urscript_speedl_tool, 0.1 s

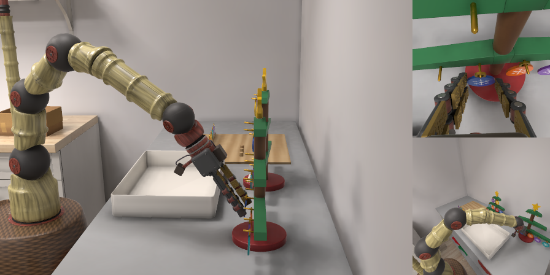R 76 492 1135, 55 83 -8, -14 0 -99, 47. Base. Camera 1410, -1 26 97, 100 3 0

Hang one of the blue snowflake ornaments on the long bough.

speedl(in_tool([0.010, 0.004, 0.021, 0.00, 0.00, 0.00]), a=5)
rq_move(171)
set_base([0.000, 0.000, 0.00])
